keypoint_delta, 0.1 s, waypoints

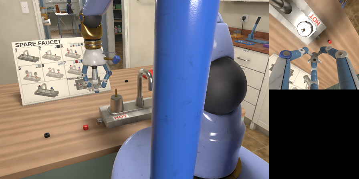R -146 309 714, 0 100 0, -79 0 -61, 39, tips 0 -27 146, 24 13 146, -24 14 147. Base. Camera 1290, 0 41 91, 100 1 0

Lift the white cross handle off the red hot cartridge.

R436590499490500492511501511t500508497i487495495m513493495 B500500500
